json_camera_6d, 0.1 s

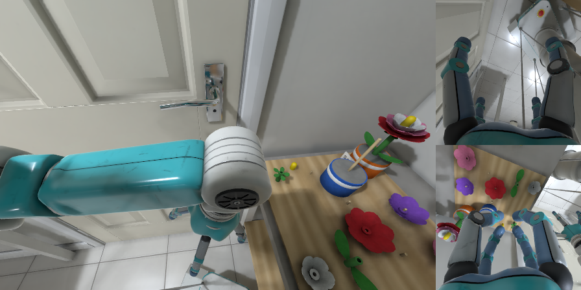R 298 28 145, 0 69 73, -94 -24 23, 23, tips 0 -19 123, 18 0 123, 0 18 123, -18 0 123. L -22 166 331, -18 66 73, 95 31 -4, 126, tips 0 73 123, 73 0 123, 0 -73 123, -73 0 123. Base. Head 19 46. Camera 427, 0 -69 -72
{"right": {"position": [0.298, 0.028, 0.145], "rotation": [-0.332, 0.685, -0.648, -0.943, -0.243, 0.227], "gripper": 0.023, "thumb": [0.000, -0.019, 0.123], "index": [0.018, 0.000, 0.123], "middle": [0.000, 0.018, 0.123], "ring": [-0.018, 0.000, 0.123]}, "left": {"position": [-0.022, 0.166, 0.331], "rotation": [0.250, -0.687, 0.683, 0.951, 0.308, -0.039], "gripper": 0.126, "thumb": [0.000, 0.073, 0.123], "index": [0.073, 0.000, 0.123], "middle": [0.000, -0.073, 0.123], "ring": [-0.073, 0.000, 0.123]}, "base": [0.000, 0.000, 0.000], "head": [0.338, 0.807]}

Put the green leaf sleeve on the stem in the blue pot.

{"right": {"position": [0.298, 0.029, 0.145], "rotation": [-0.332, 0.686, -0.648, -0.943, -0.243, 0.227], "gripper": 0.023, "thumb": [0.000, -0.019, 0.123], "index": [0.018, 0.000, 0.123], "middle": [0.000, 0.018, 0.123], "ring": [-0.018, 0.000, 0.123]}, "left": {"position": [-0.022, 0.166, 0.331], "rotation": [0.250, -0.687, 0.682, 0.951, 0.308, -0.039], "gripper": 0.126, "thumb": [0.000, 0.073, 0.123], "index": [0.073, 0.000, 0.123], "middle": [0.000, -0.073, 0.123], "ring": [-0.073, 0.000, 0.123]}, "base": [0.006, -0.002, 0.043], "head": [0.338, 0.807]}
